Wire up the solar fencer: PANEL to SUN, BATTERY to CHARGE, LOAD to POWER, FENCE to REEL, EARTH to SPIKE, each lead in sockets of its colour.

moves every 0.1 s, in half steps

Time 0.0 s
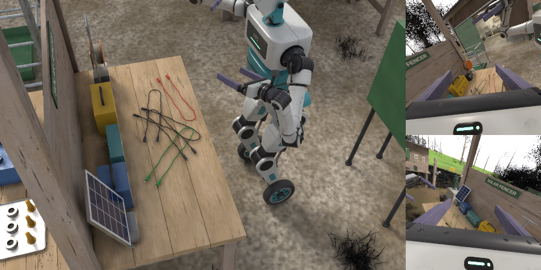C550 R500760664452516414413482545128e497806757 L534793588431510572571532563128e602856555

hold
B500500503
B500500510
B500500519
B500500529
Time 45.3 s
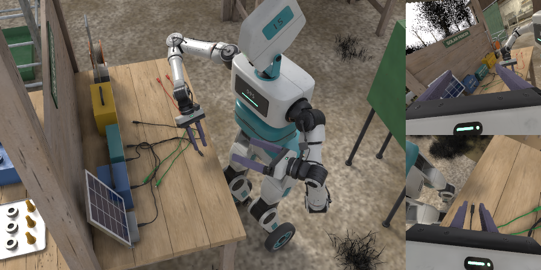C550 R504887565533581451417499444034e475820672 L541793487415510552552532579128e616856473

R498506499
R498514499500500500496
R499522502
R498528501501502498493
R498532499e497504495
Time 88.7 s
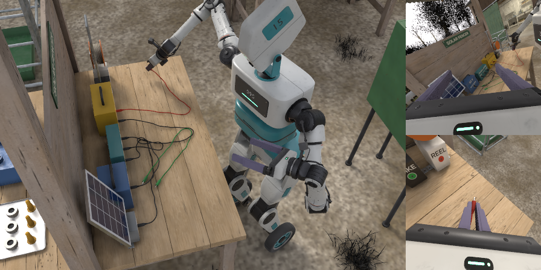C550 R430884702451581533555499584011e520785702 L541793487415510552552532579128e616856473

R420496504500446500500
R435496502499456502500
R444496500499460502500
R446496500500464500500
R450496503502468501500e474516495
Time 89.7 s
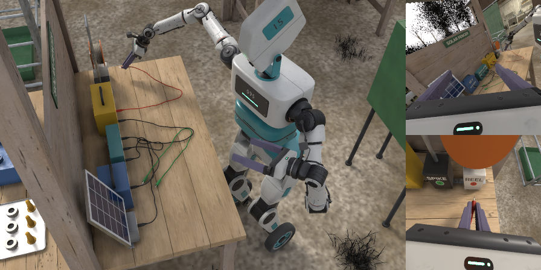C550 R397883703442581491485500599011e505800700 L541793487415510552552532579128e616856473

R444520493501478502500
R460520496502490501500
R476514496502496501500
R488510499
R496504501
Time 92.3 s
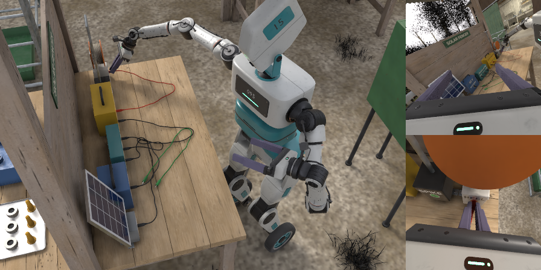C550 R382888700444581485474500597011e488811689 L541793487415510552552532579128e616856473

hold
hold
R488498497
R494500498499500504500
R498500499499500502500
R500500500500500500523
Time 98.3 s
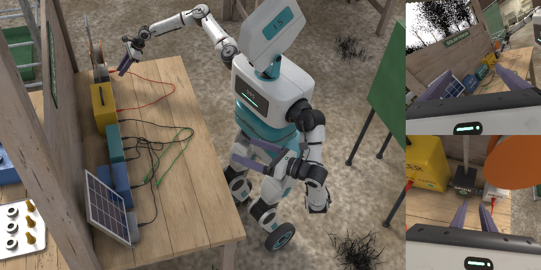C550 R397877682444580481467499594034e505799700 L541793487415510552552532579128e616856472

R533502385498486499500
R533504383498486499500e504494501
R535502385499486502500
R537500386499484502500
R542502387498484499500
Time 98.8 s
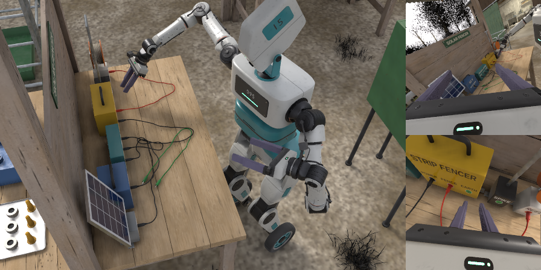C550 R406878651446580473454499589034e506796699 L541793487415510552552532579128e616856473

R546502388498484499500
R550502389498484501500
R550502389498482501500
R552504390498482499500
R553502392498482499500
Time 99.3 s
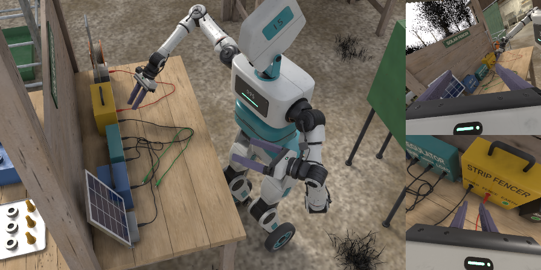C550 R420878620450579464441499580034e501798697 L541793487415510552552532579128e616856473

R557502395498480501500
R561502396498480501500
R564504397498478499500
R568504400498478499500
R575502406498478501500
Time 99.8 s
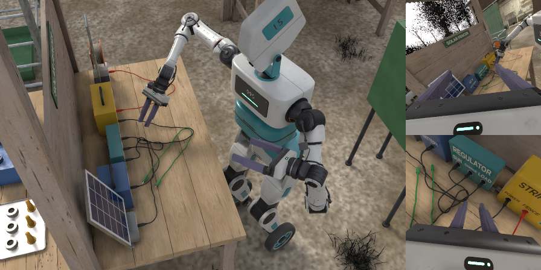C550 R438879592458578454426500567034e492806692 L541793487415510552552532579128e616856473

R583502414498478501500
R589502422498478501500
R589508430498478499500
R582516441500480500500
R563524457500484500500
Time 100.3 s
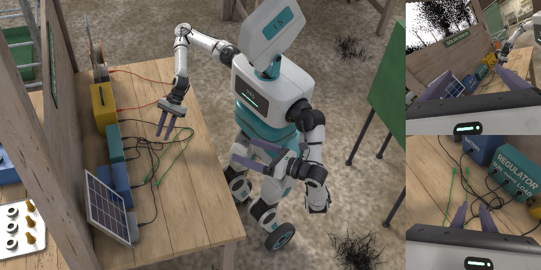C550 R460881573467577445414499552034e484815685 L541793487415510552552532579128e616856473

R543528470498490499500e483520479
R523528483498494499500
R508522494
R502514501
hold
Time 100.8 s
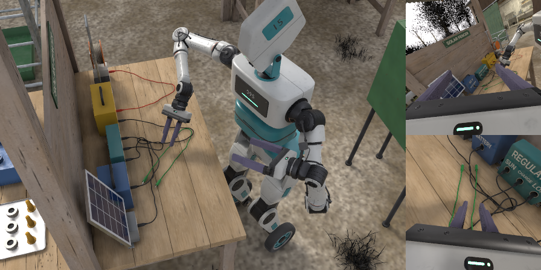C550 R465887570469576444413500548034e482819681 L541793487415510552552532579128e616856472

hold
R498512501500500500492
R497524503500500500484
R497536505
R495542503
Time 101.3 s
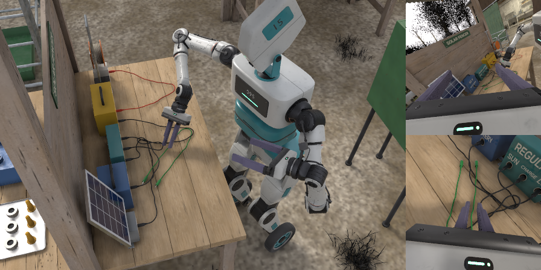C550 R464893571469576444413500548018e482821681 L541793487415510552552532579128e616856472

R498536501502500501500
R500522500
R500510500
hold
hold
R500502500501500498482
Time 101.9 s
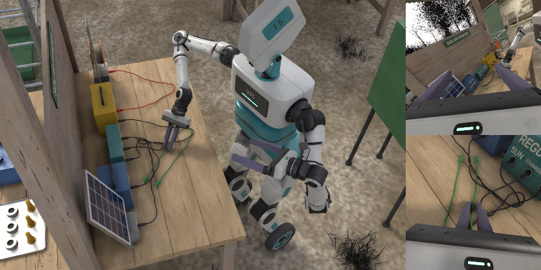C550 R464897571468577444413499548018e482823680 L541793487415510552552532579128e616856472

hold
hold
hold
hold
hold
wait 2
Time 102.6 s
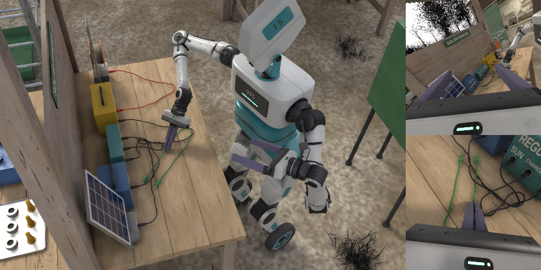C550 R464897571469577444413500548003e482823680 L541793487415510552552532579128e616856472

R502492507500494500500
R506480516500486500500
R511468536500474500500
R513462553500466500500
R511466559498466499500
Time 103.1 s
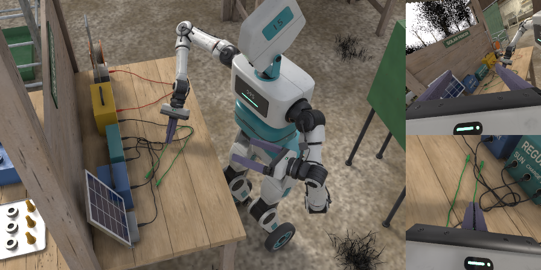C550 R466891578479577440405500533003e488812689 L541793487415510552552532579128e616856472

R507476558500468500500
R506482557500470500500
R506484562500472500500
R502488571500476500500e547464525
R498492578500478500500e551480526
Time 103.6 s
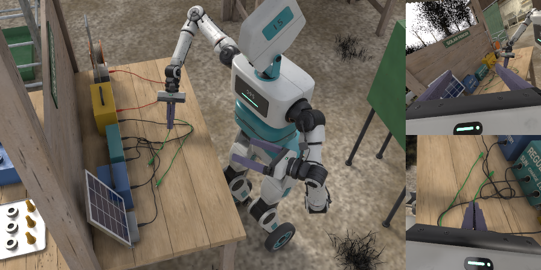C550 R467886596495577436400500507003e501799697 L541793487415510552552532579128e616856472

R493494587498480499500
R486496600498484499500
R480498608500490500500
R475500609500494500500
R475502611502494501500
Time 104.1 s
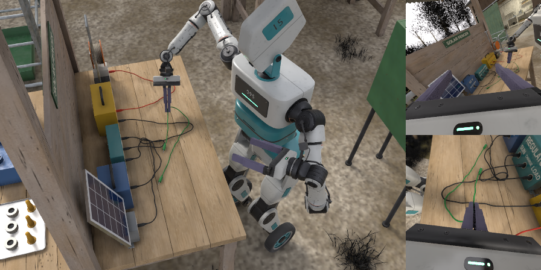C550 R462885623502576435400500496003e515796703 L541793487415510552552532579128e616856472

R475502611502494501500
R473508609
R474516607500496500500e499516502
R472528604e488522499
R471538602e472526495
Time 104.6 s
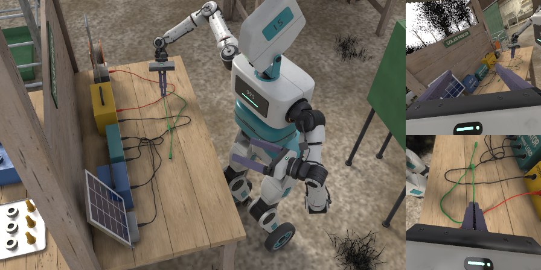C550 R455888653505576435400500492003e516799704 L541793487415510552552532579128e616856472

R473540594
R477538581
R482530561
R489520541502500501521
R494512521
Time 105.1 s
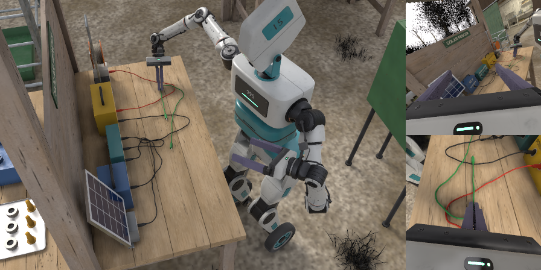C550 R450897673505576435400500492003e507804701 L541793487415510552552532579128e616856473

R498504508502500501500
hold
hold
R502504501
hold
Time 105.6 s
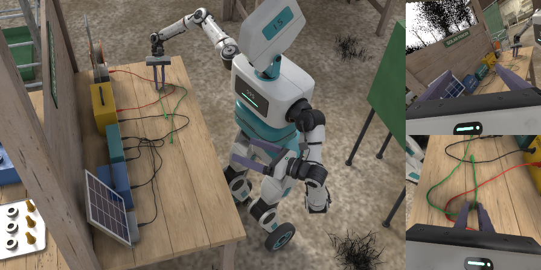C550 R449897673505576435400499492024e507804701 L541793487415510552552532579128e616856473

R504490501
R504470501
R501442498
R501422498
R500438500
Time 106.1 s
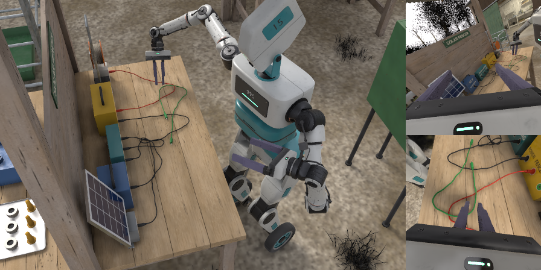C550 R450886674505577436400500492024e512801703 L541793487415510552552532579128e616856473

R500474500
hold
hold
hold
hold
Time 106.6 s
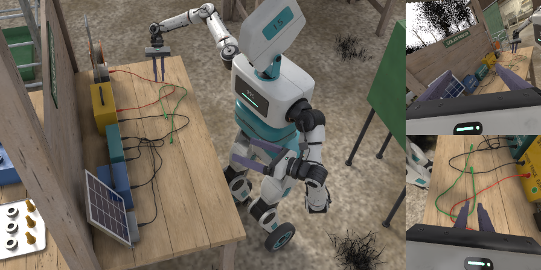C550 R450882674505577436400500492024e513800703 L541793487415510552552532579128e616856473

R501500488500498500500
R505498474502496501503
R510496453502492501500
R515494434504488499506
R518494416504486499500e504498501
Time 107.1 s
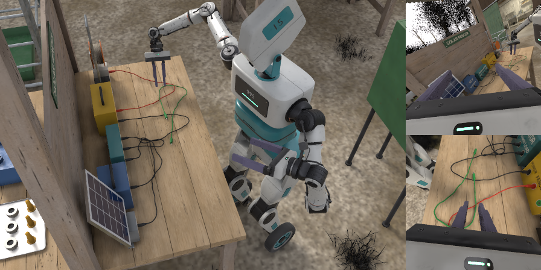C550 R452882661510578438401500484030e514798703 L541793487415510552552532579128e616856473

R521494406504484501500
R522494402504484501500
R524496403504484501504
R520504408504486501500
R518514418502490501500
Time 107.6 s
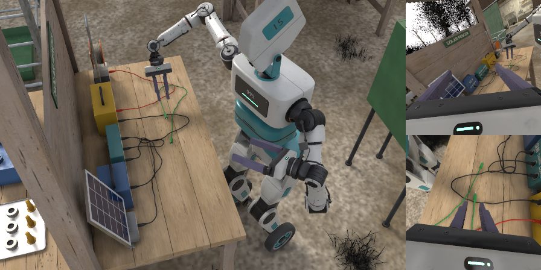C550 R458882635517581444404500471034e511798702 L541793487415510552552532579128e616856473

R514522433500494500500
R509526449
R507524467
R503516480
hold
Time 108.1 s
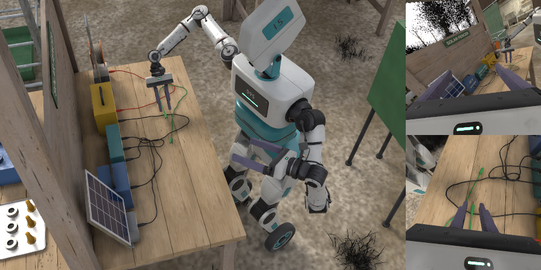C550 R460887625518581444405500469034e505801699 L541793487415510552552532579128e616856473

hold
hold
R500506500500500500497
R500514500500500500493
R500522500
R501528498502500501495
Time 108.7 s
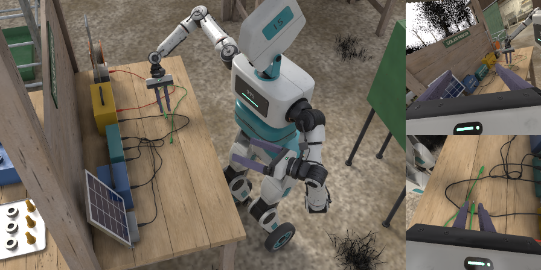C550 R460890625518581444405500469027e504801699 L541793487415510552552532579128e616856473

R501532498
R500532500
R500524500
R498516499
R500508500
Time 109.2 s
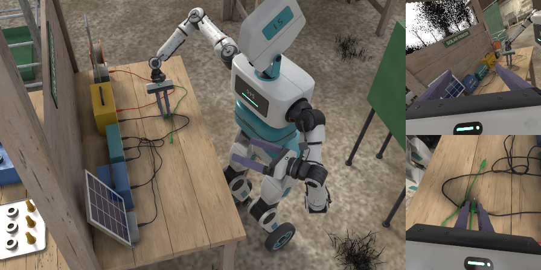C550 R460897625518581445405500469022e501803698 L541793487415510552552532579128e616856473

R500502500500500500497
R500502500500500500478
hold
hold
hold
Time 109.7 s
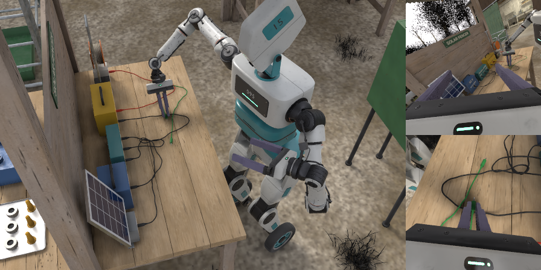C550 R460897625518581444405500469012e501803697 L541793487415510552552532579128e616856473

hold
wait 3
R498490501
R494478507
R484462514500504500500
R473452522500512500500
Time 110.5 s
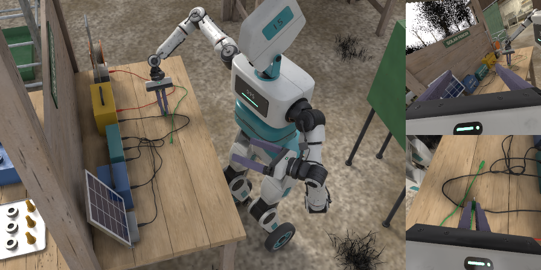C550 R458893626518581444405500470012e502802698 L541793487415510552552532579128e616856473

R458454532500524500500e529492514
R445462543500536500500
R434476553498550499500
R427488557498560501500
R424494561499564502500
